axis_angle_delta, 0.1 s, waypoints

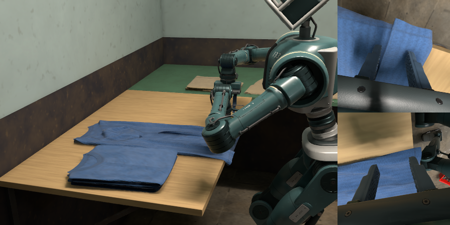R 318 -155 899, 1 6 -100, -100 2 -1, 49. L 307 89 837, 0 0 -100, -3 100 0, 40. Base. Camera 118 1576 1489, 24 -91 -33, -97 -25 -3

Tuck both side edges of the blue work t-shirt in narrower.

right position: 0.1 -0.5 0.0; rotation: -0.01 0.02 1.00 2.1
left position: 0.0 -0.5 -0.4; rotation: 0.99 -0.15 -0.01 0.5
base: 0.0 0.0 0.0
